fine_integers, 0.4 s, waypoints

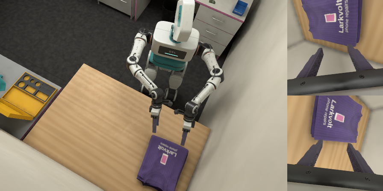R 709 10 1036, 57 19 -80, 82 -11 56, 72. L 743 207 1036, 57 11 -82, -82 11 -56, 72. Base. Camera 1148 -81 2456, -41 -3 -91, -24 97 8
70874,982,103625,19915,18939,8268,7186,74304,20745,103588,-17543,18994,-4394,7171,0,0,0

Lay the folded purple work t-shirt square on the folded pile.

done
